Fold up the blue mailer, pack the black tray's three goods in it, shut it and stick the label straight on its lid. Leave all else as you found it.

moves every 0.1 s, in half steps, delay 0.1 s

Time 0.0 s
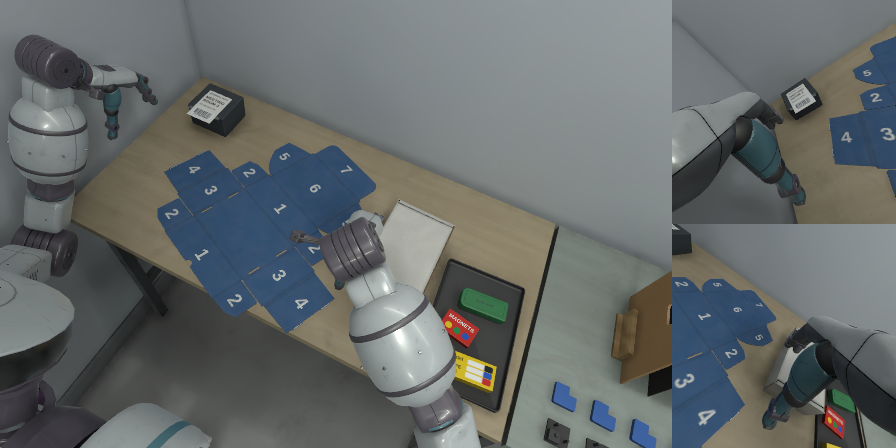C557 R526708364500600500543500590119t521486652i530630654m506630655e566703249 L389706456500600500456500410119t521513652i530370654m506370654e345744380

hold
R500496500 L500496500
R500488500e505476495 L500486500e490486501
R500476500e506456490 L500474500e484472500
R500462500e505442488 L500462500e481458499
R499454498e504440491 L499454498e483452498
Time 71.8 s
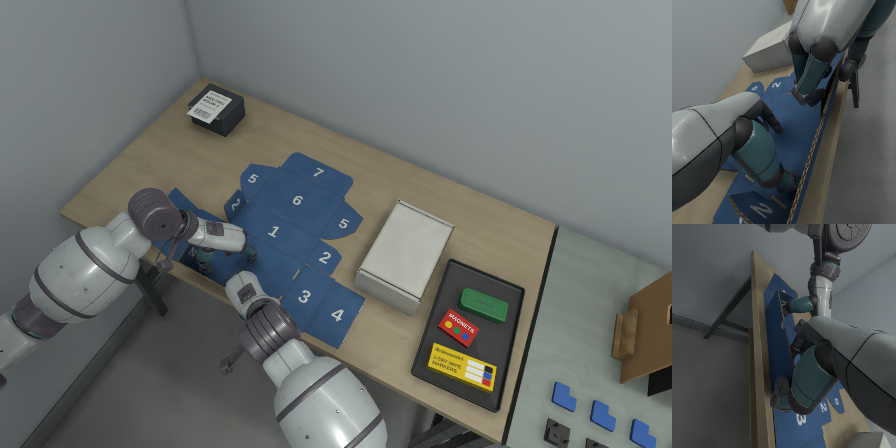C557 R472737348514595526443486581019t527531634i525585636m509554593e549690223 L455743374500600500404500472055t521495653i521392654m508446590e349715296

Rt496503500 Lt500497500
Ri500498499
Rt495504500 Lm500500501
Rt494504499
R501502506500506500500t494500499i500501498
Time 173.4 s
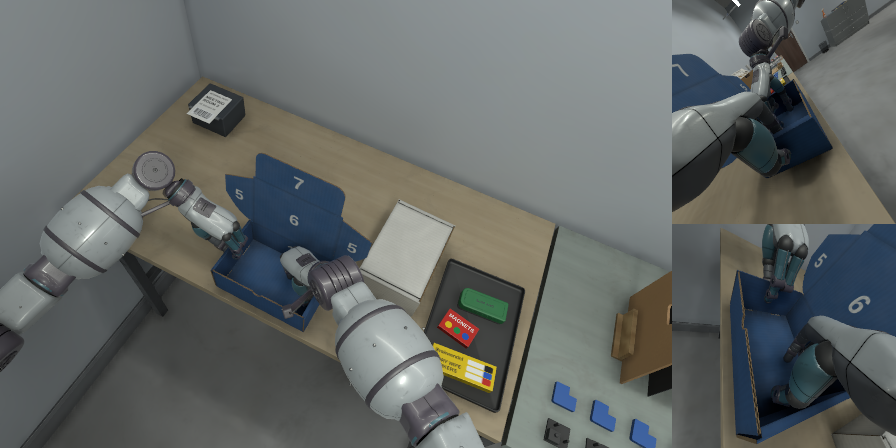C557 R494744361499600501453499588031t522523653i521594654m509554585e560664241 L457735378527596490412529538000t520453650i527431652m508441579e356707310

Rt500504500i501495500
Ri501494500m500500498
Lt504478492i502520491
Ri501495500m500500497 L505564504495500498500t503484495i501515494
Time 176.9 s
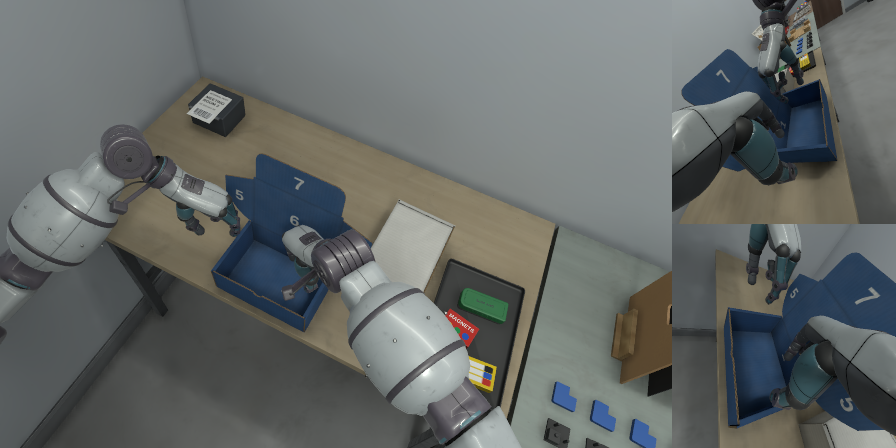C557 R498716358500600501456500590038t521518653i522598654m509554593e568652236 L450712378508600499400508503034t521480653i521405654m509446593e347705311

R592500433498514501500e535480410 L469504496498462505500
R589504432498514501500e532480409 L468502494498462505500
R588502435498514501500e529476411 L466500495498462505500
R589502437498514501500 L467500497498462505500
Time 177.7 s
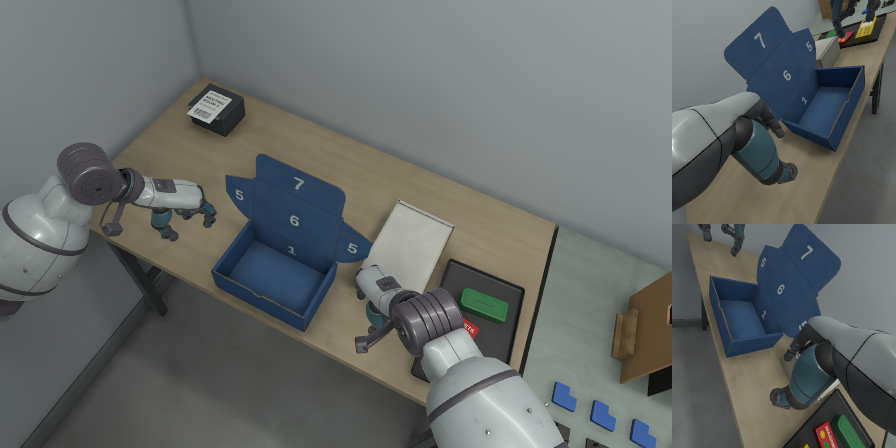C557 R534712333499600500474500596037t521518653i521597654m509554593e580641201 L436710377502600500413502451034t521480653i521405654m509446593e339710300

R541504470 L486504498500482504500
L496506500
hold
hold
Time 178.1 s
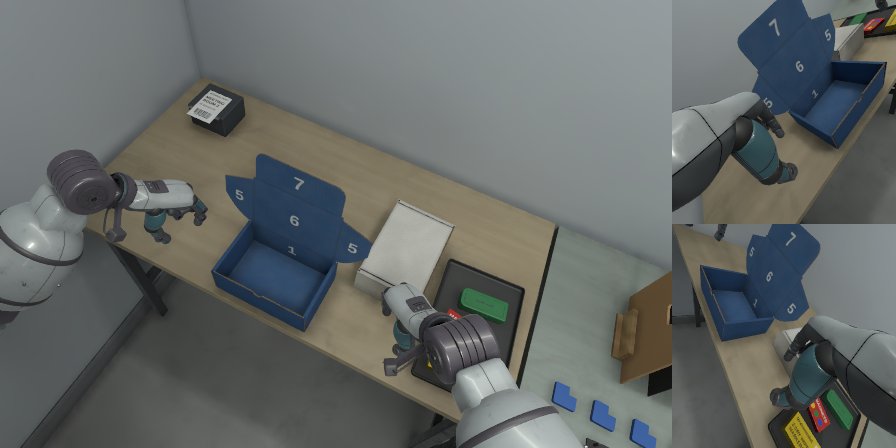C557 R543711326499600500479500598037t521518653i521597654m509554593e581638192 L433709376500600500421500439034t521480653i521405654m509446593e339711297

R500504500
hold
R501502497 L500504496
R501500497 L499504494
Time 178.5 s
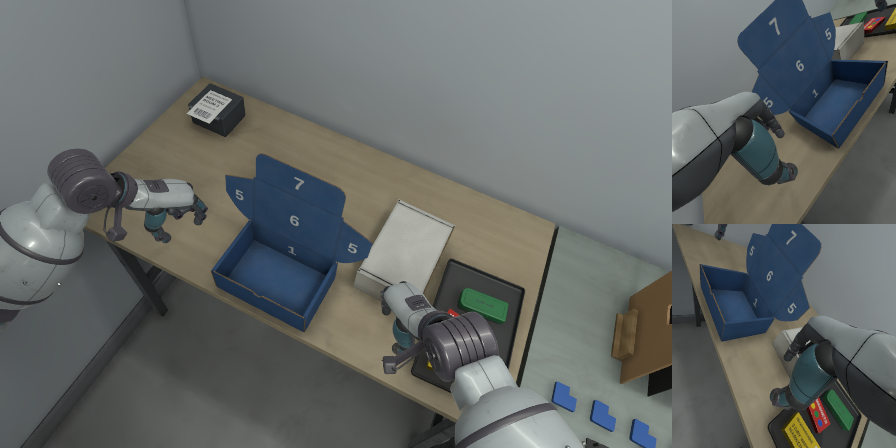C557 R543711326499600500479500598037t521518653i521597654m509554593e581638192 L433709377500600500421500439034t521480653i521405654m509446593e339711297

R501500497 L499504494
L498502496
hold
hold
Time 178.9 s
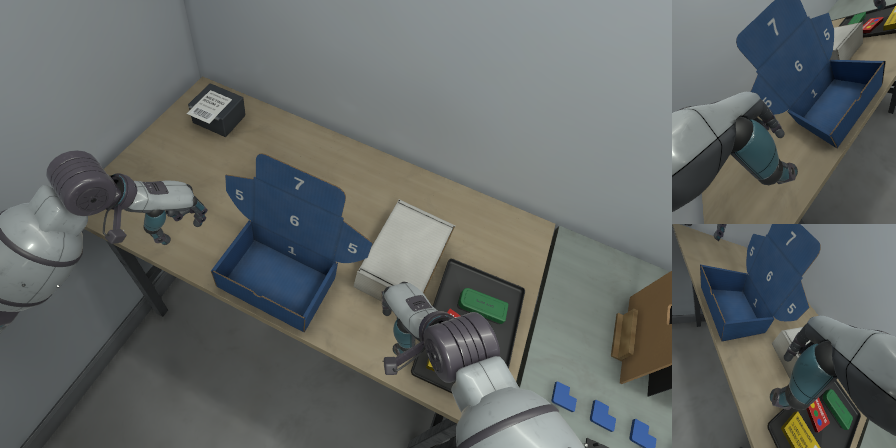C557 R544711326499600500479500598037t521518653i521597654m509554593e581638191 L433709376500600500421500439034t521480653i521405654m509446593e338711297

hold
Lt500501500i500498500m500500501
R500502500 Lt500508501i501490502m499499513
Lt500520502i502482502m498488538
Lt500529500i506473500m497454556
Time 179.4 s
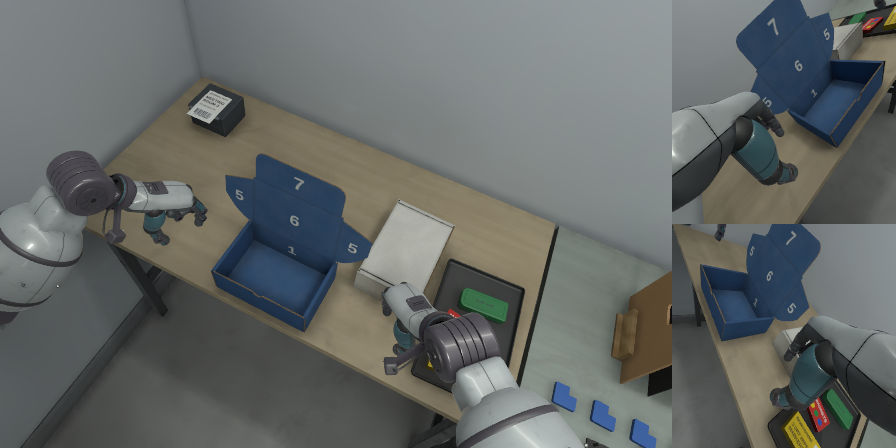C557 R544711326499600500479500598037t521518653i521597654m509554593e581638192 L433709376499600500421500439041t521484654i522398656m508446600e338711297

Lt501523498m498428546
Lt500516497i506485497m499437523
Lt500508498m500469503
Lm500488500
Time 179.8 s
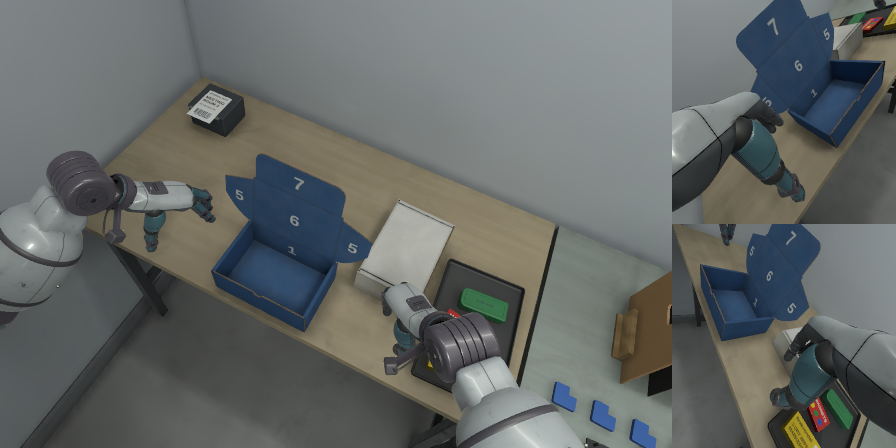C557 R544711326499600500479500598037t521518653i521597654m509554593e581638192 L433709376499600500421500439116t521512652i528374655m505376655e338711297

hold
Rt500499500i500502501m500500501
Rt500493501i501510502m499501514
Rt500481502i504517502m498514539
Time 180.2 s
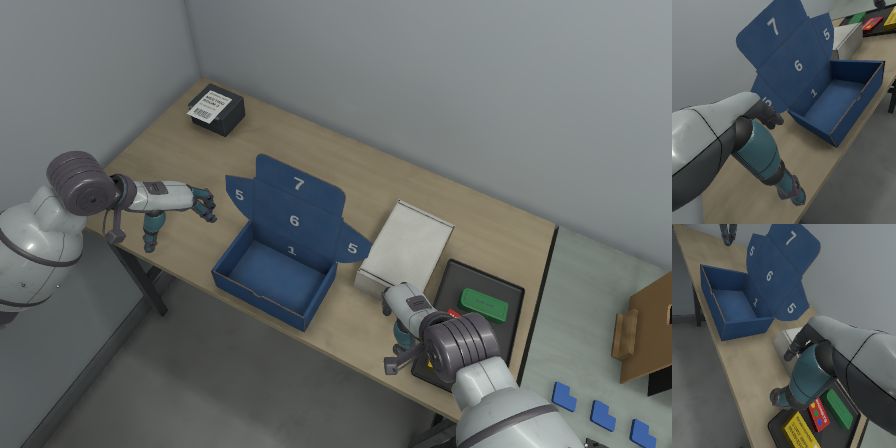C557 R544711326499600500479500598038t521518653i521599655m509554593e581638192 L433709376499600500421500439119t521514652i529373654m505370655e338711297

Rt500476500i506526499m497550556
Rt500476498i506522498m498566547
Rt500485497i505515497m499554522
Rm500529503
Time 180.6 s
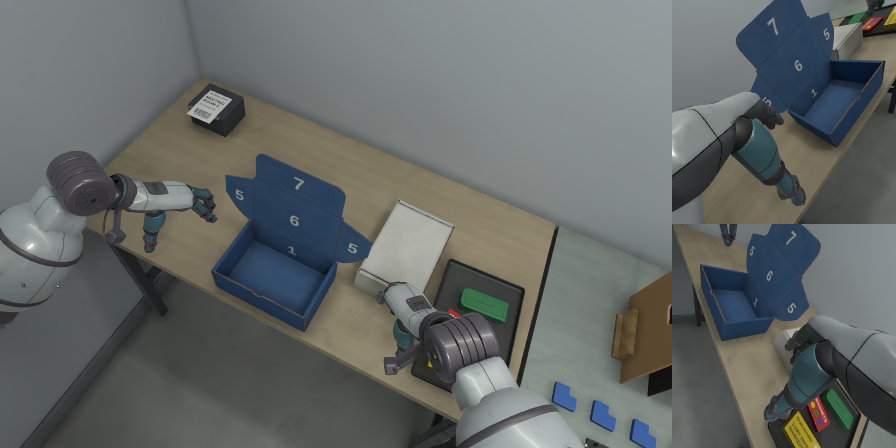C557 R544711326499600499479500598105t521492653i528627654m506607654e581638192 L433709376499600500421500439119t521514652i529373654m505370655e338711297

Rm500516499
hold
hold
hold
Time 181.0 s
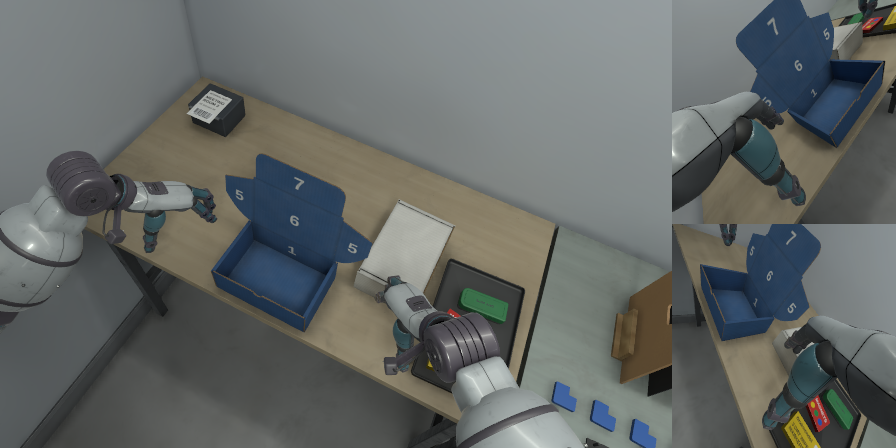C557 R544711326499600499479500598119t521486652i530628654m505630654e581638192 L433709376499600500421500439119t521514652i529373654m505370655e338711297

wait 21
R542504512500512500500t500503501i500497501m500497500e502492504
R584508524500522500500t500506501i500493500m500493500
R610508531500528500500t500509501i500490500m500490500
R608510532500530500500t500510500i500490499m500489500
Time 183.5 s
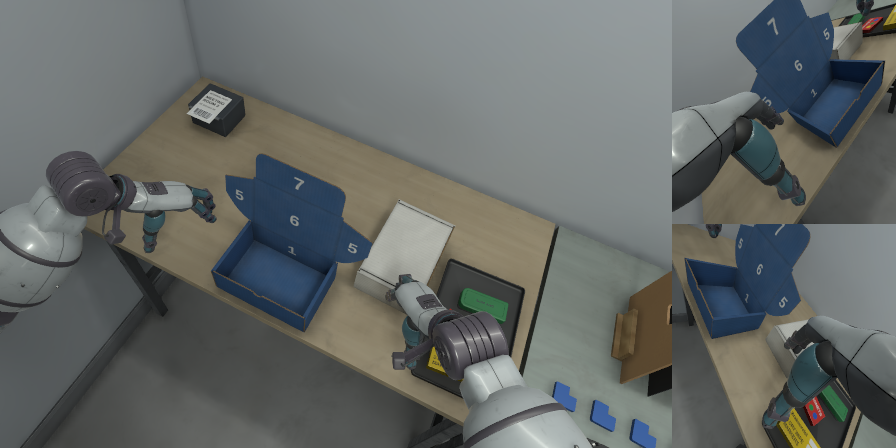C557 R551712328499600499486501599117t521489653i530625655m506627654e581637192 L432709376500600500421500439119t521514652i529373654m505370655e338711297

R607508533501530497500t500510500i500491500m500489500
R606508531501530497500t500511500i500490500m500489500
R606508531501528497500t500511500i500490500m500489500
R608508532501528497500t500512500i500489500m500489500
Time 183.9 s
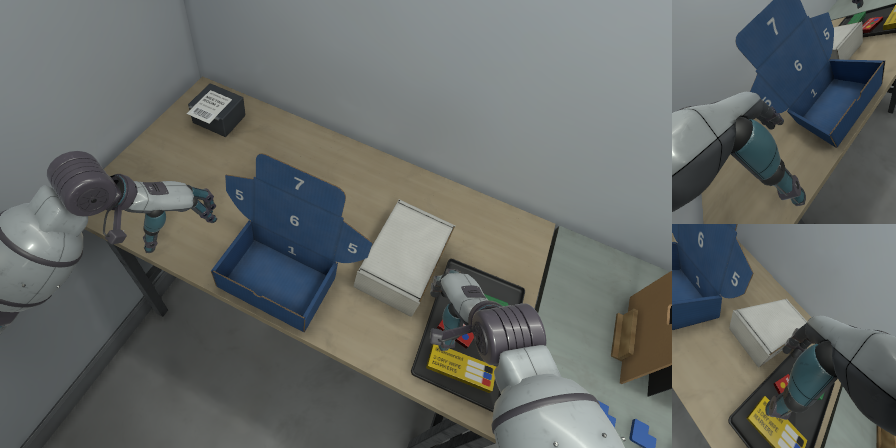C557 R573714334499600499506501600091t521502653i529612655m506614654e581639196 L433709376499600500421500439119t521514652i529373654m505370655e338711297

R608510532501528497500t500510500i500495500m500490500e498504535
R608510532501530497500t500504500i500495500m500495500e497502538
R607508533501530497500t500504500m500497500
R600506530501528497500t500505500i500495500m500498500
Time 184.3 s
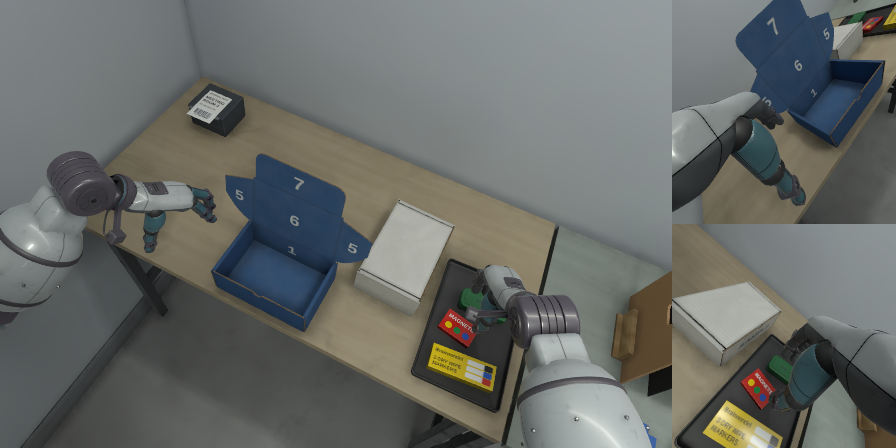C557 R594716340499600499525501597068t521514653i529602654m506602654e580640203 L433709376499600500421500439119t521514652i529373654m505370655e338711297

R565506518501518497500t500499500i500499500m500499500
R526504507501508497500t500501500i500498500m500499500
R503500501t500499500i500501500
hold
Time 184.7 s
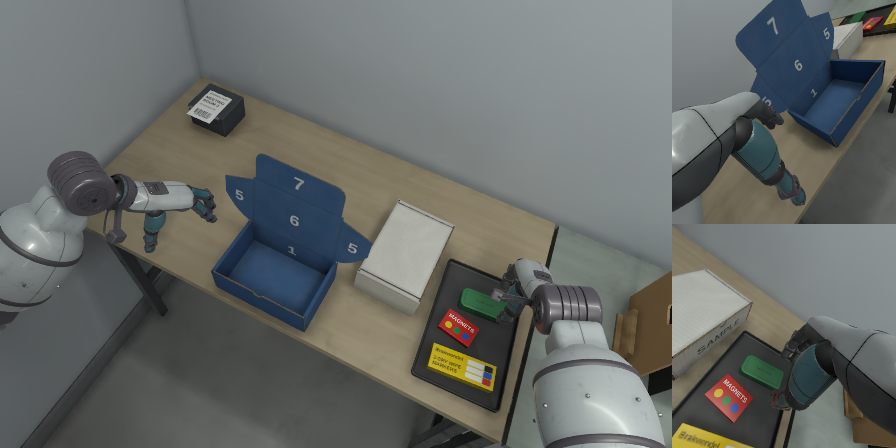C557 R608717344499600499538501592064t521515653i529599654m506600654e579641209 L433710376499600500421499439119t521514652i529373654m505370655e338711297

hold
hold
hold
R499498503
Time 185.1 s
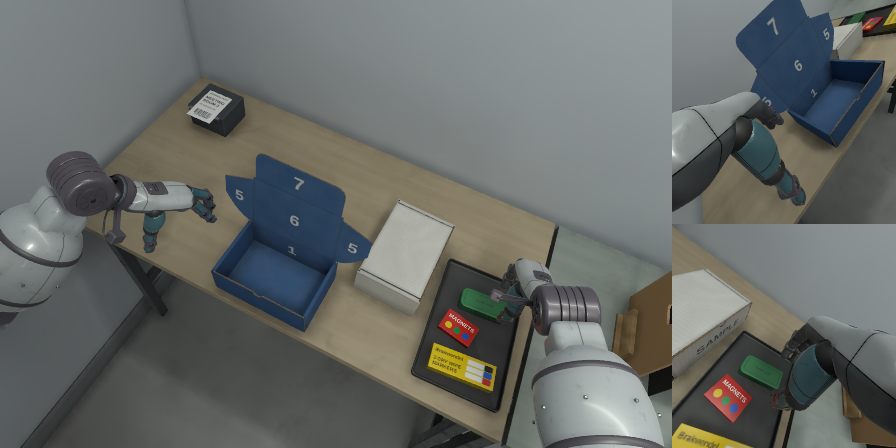C557 R608717344500600500538500592064t521516653i529600654m506600654e579641209 L433709376499600500421500439119t521514652i529373654m505370655e338711297

hold
R499498503
hold
hold
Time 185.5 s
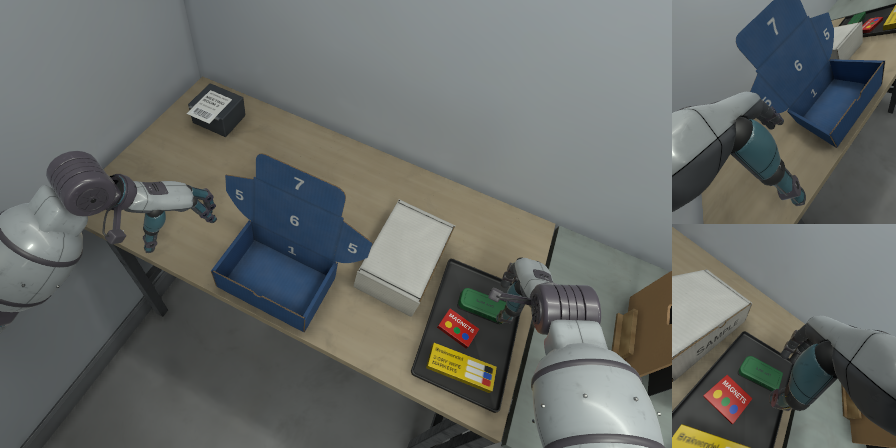C557 R608717345500600500538500592064t521516653i529600654m506600654e579641209 L433709376499600500421500439119t521514652i529373654m505370655e338711297

hold
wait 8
R497534520500498500500
R493568539500496500500
R491590543
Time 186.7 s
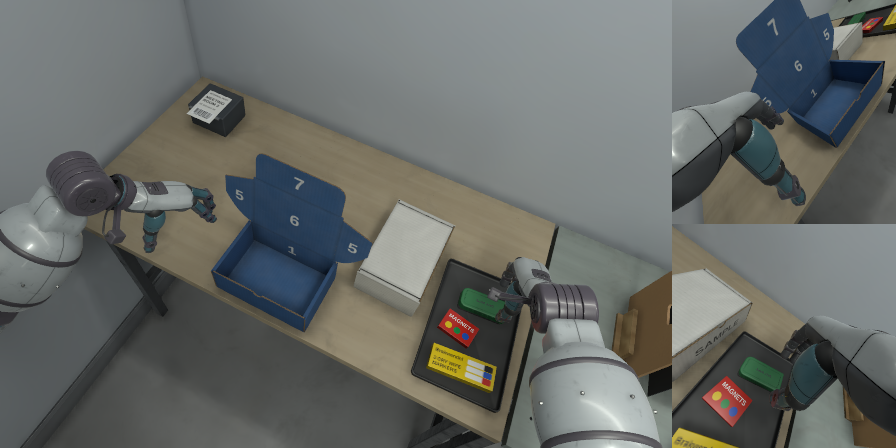C557 R608720347500600500537500593064t521516653i529600654m506600654e579642210 L433709375499600500421500439119t521514652i529373654m505370655e338711297

R495582534500498500500e480534544
R498572519502498499500e484526531
R498566505
R499542498
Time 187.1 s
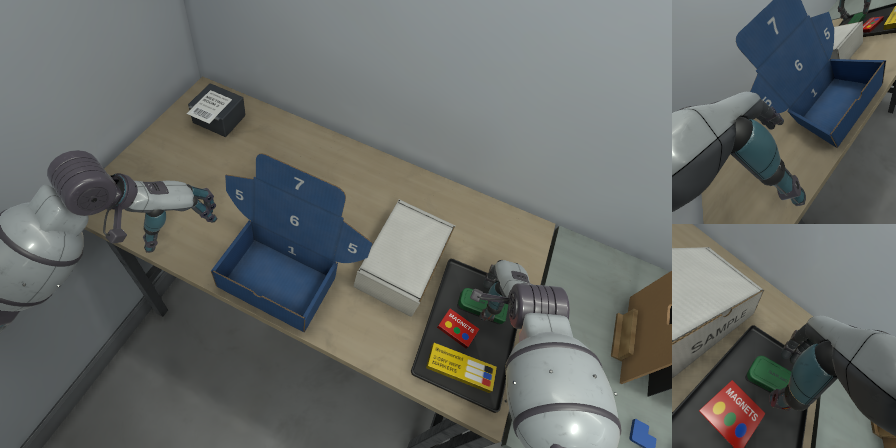C557 R607737353499600499536501593064t521516653i529600654m506600654e575649220 L433710376499600500421499439119t521514652i529373654m505370655e338711297

hold
hold
hold
hold
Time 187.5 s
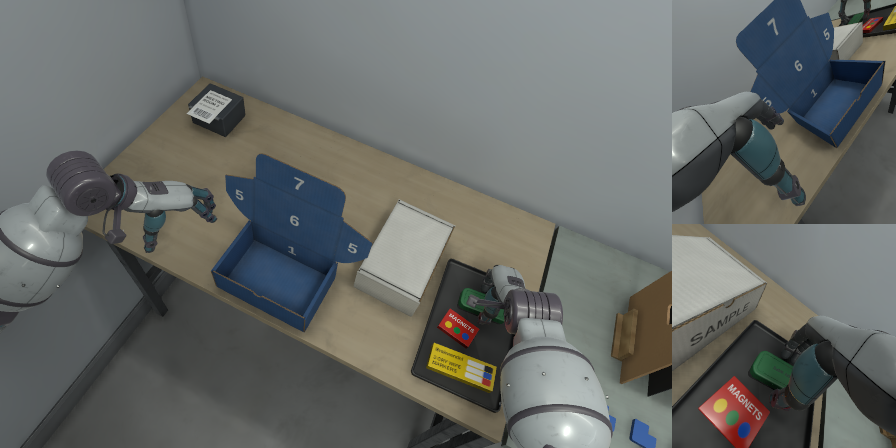C557 R606740352500600500536500593064t521516653i529600654m506600654e574652221 L433709376499600500421500439119t521514652i529373654m505370655e338711297

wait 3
Rt500503500i500497500m500497500
Rt500505500i500495500m500495500
Rt500505500m500495500
Rt500505500i501495500m500495500
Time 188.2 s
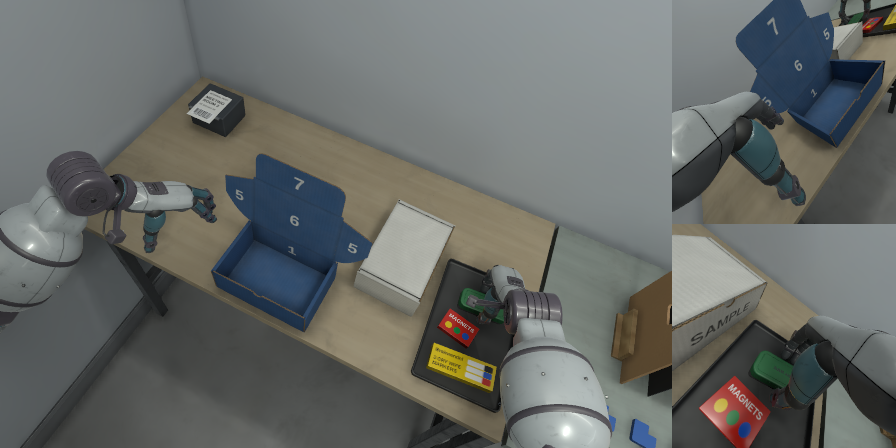C557 R606740352500600500536500593060t521518653i529597654m506598654e574652221 L433709376499600500421500439119t521514652i529373654m505370655e338711297

Rt500504500i501495500m500495500
Rt500504500i500495500m500495500
Rt500499500i500495500m500495500
Rt500502500i500499500m500500499
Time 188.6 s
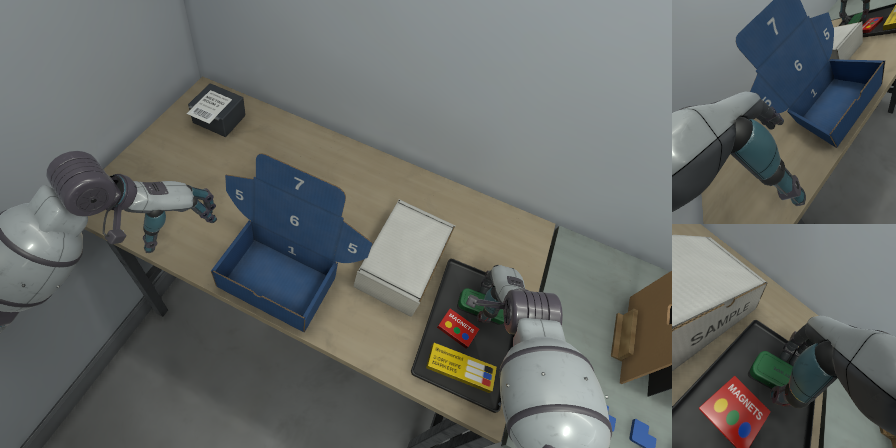C557 R606740352500600500536500593050t522522653i530592655m506592655e574652221 L433709376499600500421500439119t521514652i529373654m505370655e338711297

Rt500507499i500498499m500500499
Rt501513498i500496499m500499499
hold
Ri500493499m500496499
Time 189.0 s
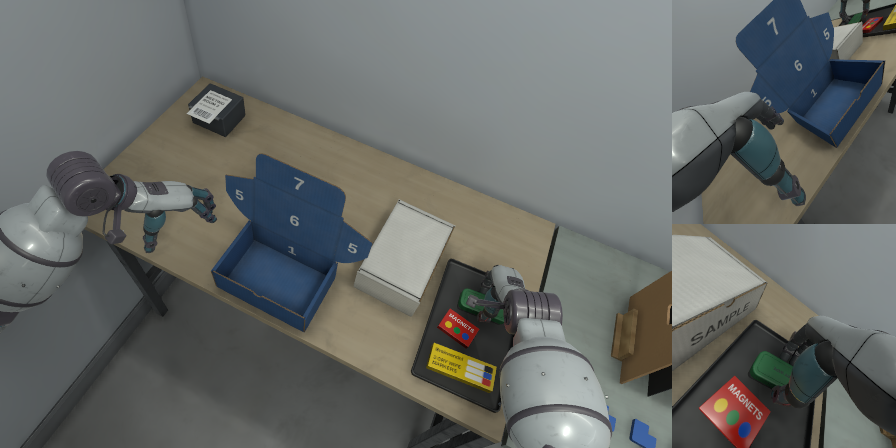C557 R606740352500600500536500593049t521523653i530591654m506592654e574652221 L433709376499600500421500439119t521514652i529373654m505370655e338711297

Rm500495499
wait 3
R500490500
R500464500
R500432500
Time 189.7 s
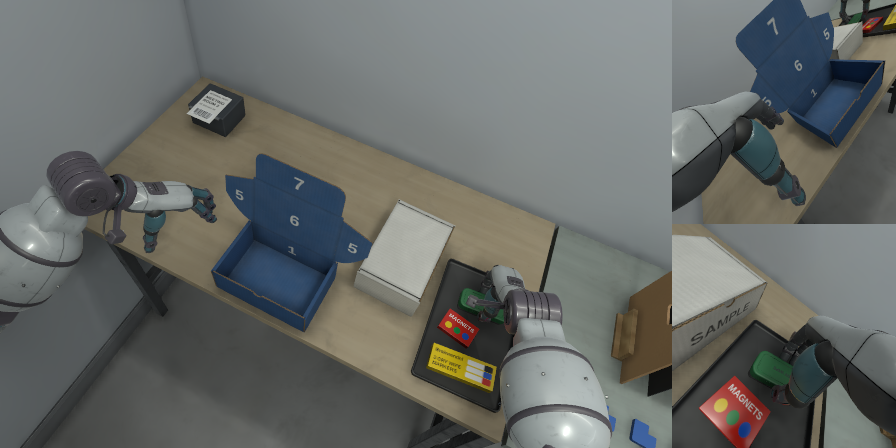C557 R606740352500600500536500593048t522523653i530591654m506591654e574652221 L433709376499600500421500439119t521514652i529373654m505370655e338711297

R497406499
R485402497
R461416489498502501500e518460469
R432438481
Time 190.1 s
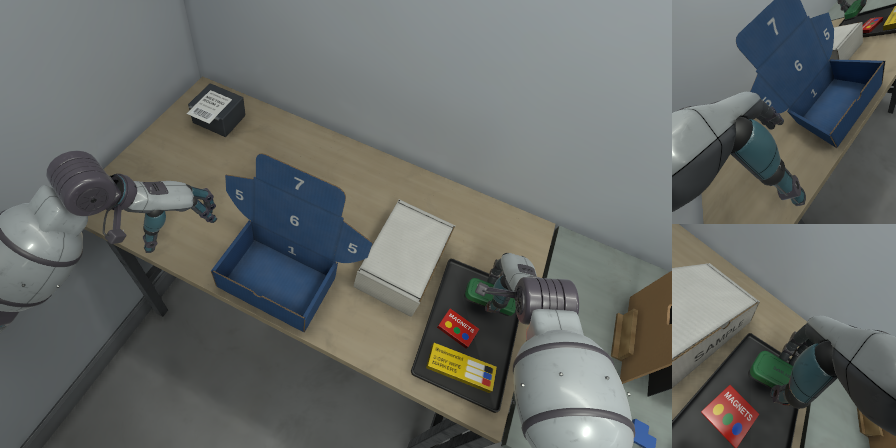C557 R606724352500600500536500593048t522523653i530591654m506591654e577646217 L433709376499600500421500439119t521514652i529373654m505370655e338711297

R409470475498502501500
R396492472500504500500
R392502472
R394500473498504501500
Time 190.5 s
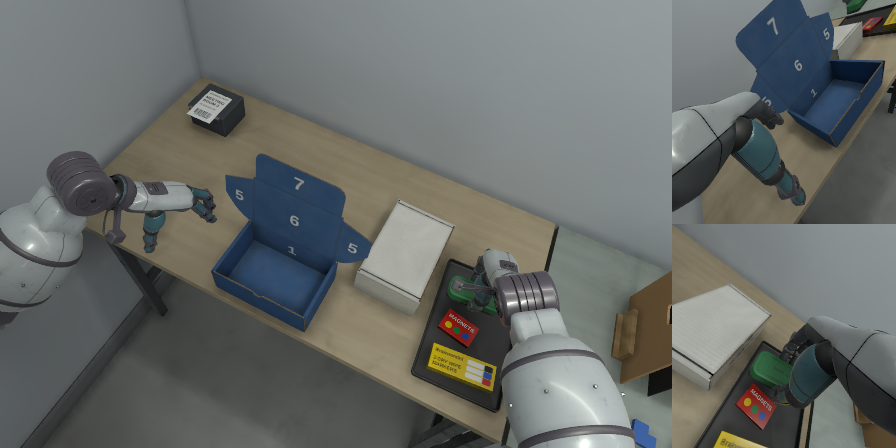C557 R589715348500600500538500593048t522523653i530591654m506591654e579642209 L433710376499600500421500439119t521514652i529373654m505370655e338711297

R394500473
R392502472498502501500e499506489
R392502472498502501500e498506492
R394500473500504500500e496510497
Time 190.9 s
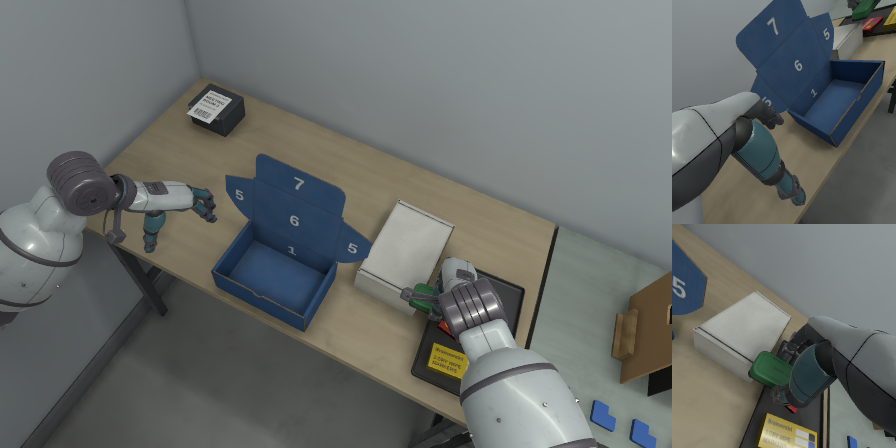C557 R568715342500600500540500592048t522523653i530591654m506591654e579644205 L433709376499600500421500439119t521514652i529373654m505370655e338711297

R394502473e495514503
R393504476498502501500
R392500490498502501500
R392498508
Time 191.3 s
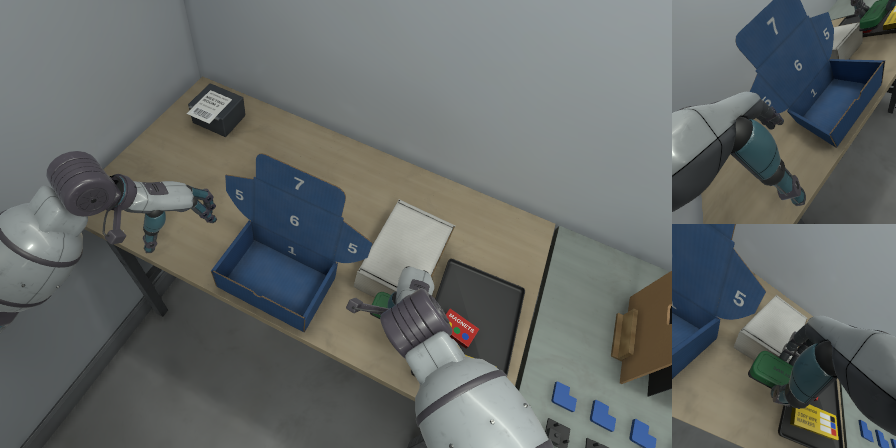C557 R546715337501600500542499591048t522523653i530591654m506591654e578646205 L433709376499600500421500439119t521514652i529373654m505370655e338711297

R396502529498502501500e479532569
R401500544e473532583
R403500552e468532591
R403498552500502500500e461532592
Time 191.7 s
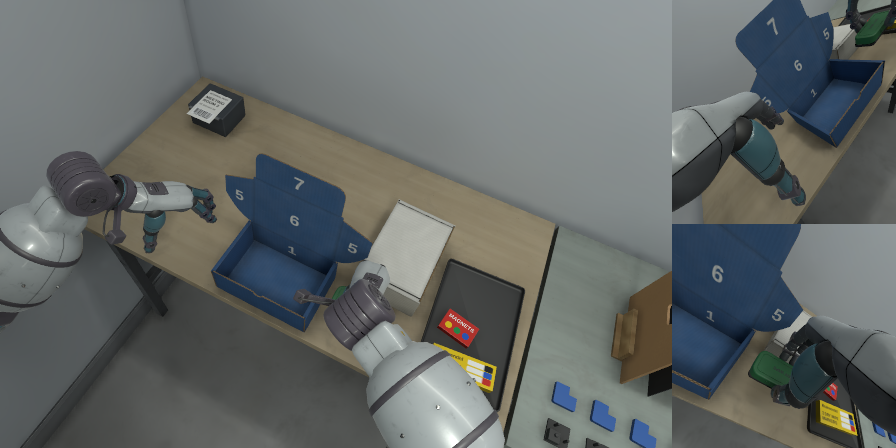C557 R525715341500600500543500590048t522523653i530591654m506591654e574653217 L433709376499600500421499439119t521514652i529373654m505370655e338711297

R403500552e457530592
R404498553e452528592
R404498553t499510499m500496500e447526590
R403502552500502500500e444526589
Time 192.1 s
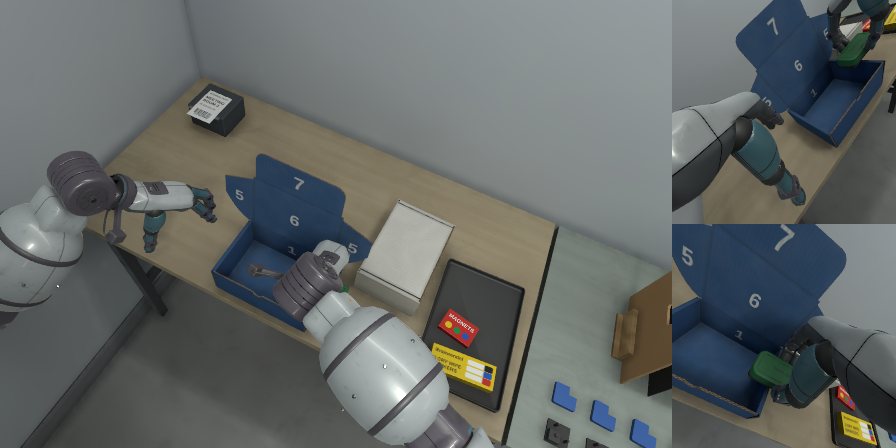C557 R505715352500600500544500590048t522523653i530591654m506591654e566659235 L433709376499600500421500439119t521514652i529373654m505370655e338711297

R405506551e441524586 L500500500
R414524546e439528574
R436552537e448534547
R463582524e459540521
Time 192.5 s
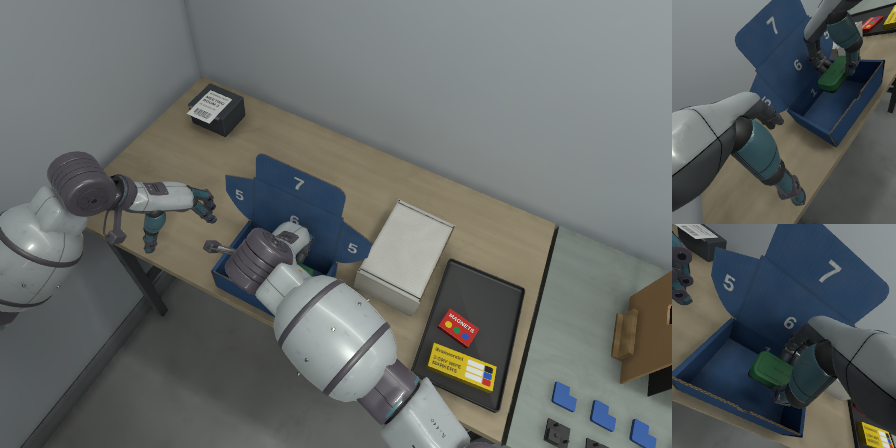C557 R486717362499600499545501589048t521523653i530591654m506591655e554664252 L433710376499600500421499439119t521514652i529373654m505370655e338711297

R487602509e470544499
R500592504502500499500e479538490
R504572500e487526488
R502548499
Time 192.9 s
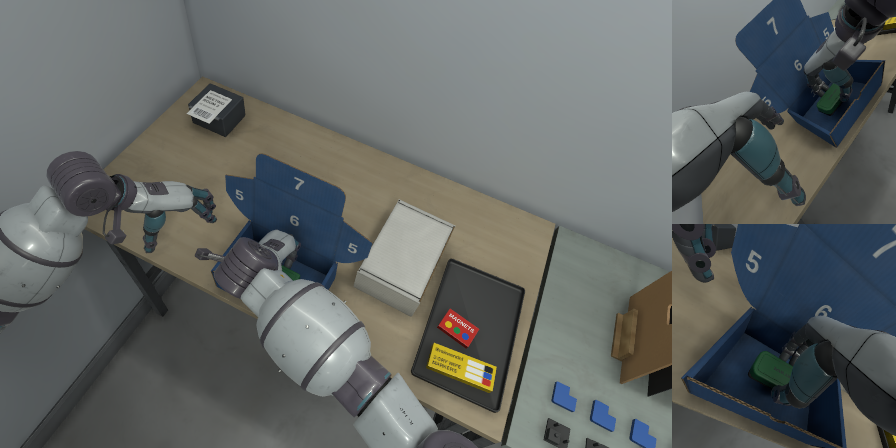C557 R481734365500600499545501589048t521523653i530591654m506591655e547672254 L433709376499600500421500439119t521514652i529373654m505370655e338711297

R502522499
hold
Rt502510499
hold
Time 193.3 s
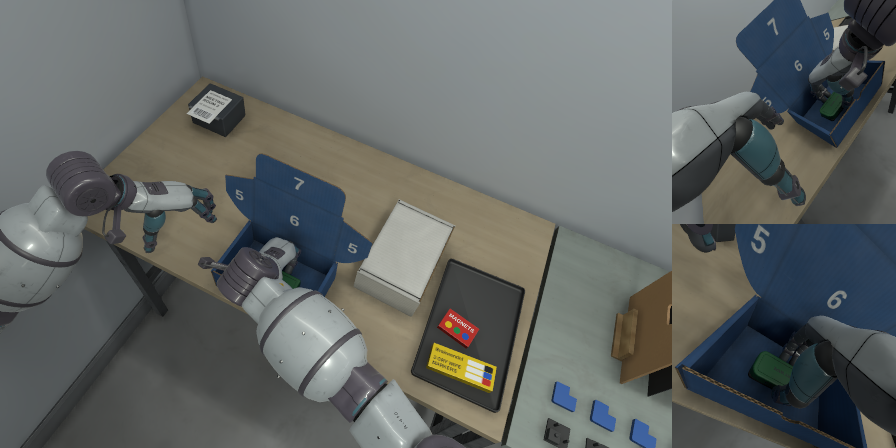C557 R481740365500600500545500589048t521523653i530591654m506591655e546674253 L433709376499600500421500439119t521514652i529373654m505370655e338711297

hold
Rt501509499
Rt500504500i500497500m500498500
Rt500499500i500501500m500501500
hold
Rt500499500i500501500m500501500
Ri500501500m500501500
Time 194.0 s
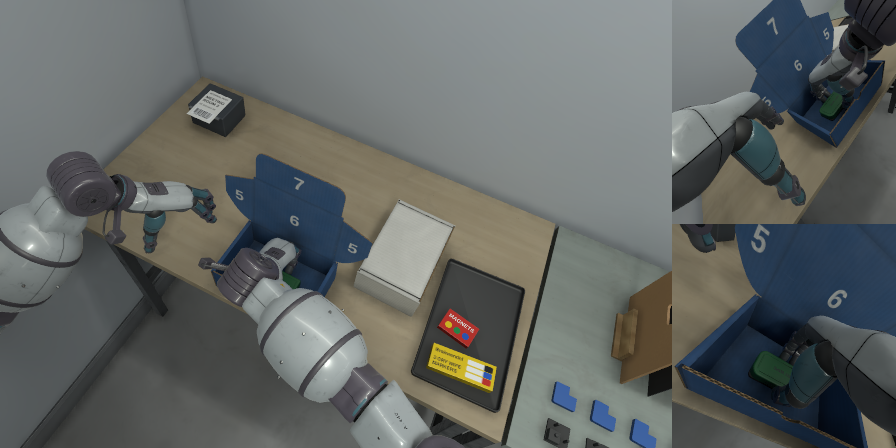C557 R481740365500600500545500589051t521521653i530592654m505593655e546674253 L433710376499600500421500439119t521514652i529373654m505370655e338711297

R500500500t500498500i500502500m500502500
Rt500494500i500506500m500507500
Rt500492500i500509500m500509500
Rm500508500
hold
